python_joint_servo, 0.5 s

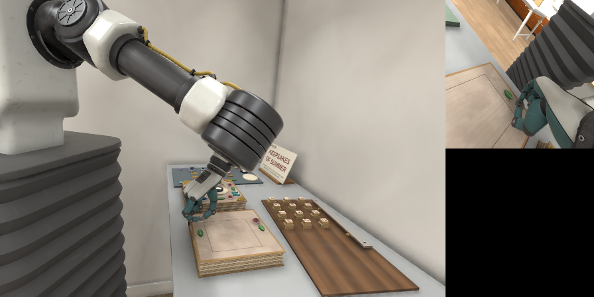R joints -26 63 124 88 -97 -112, 169 -345 57, 0 0 -100, -79 61 0, 10, tips 17 29 107, 18 63 108, 6 45 62, -10 43 56, -22 42 51. Torso joints 462. Base. Camera -375 -548 398, 94 26 -23, 28 -96 5
arm.servo_j([-0.457, 1.104, 2.168, 1.537, -1.685, -1.956])
arm.gripper.move(0.010)
arm.move_thumb(0.017, 0.029, 0.107)
arm.move_index(0.018, 0.063, 0.108)
arm.move_middle(0.006, 0.045, 0.062)
arm.move_ring(-0.010, 0.043, 0.056)
arm.move_little(-0.022, 0.042, 0.051)
torso.move(0.462)
base.move(0.000, 0.000, 0.000)

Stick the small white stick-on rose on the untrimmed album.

arm.servo_j([-0.398, 0.940, 2.110, 1.419, -1.815, -1.992])
arm.gripper.move(0.000)
arm.move_thumb(0.016, 0.033, 0.105)
arm.move_index(0.019, 0.058, 0.106)
arm.move_ring(-0.010, 0.043, 0.055)
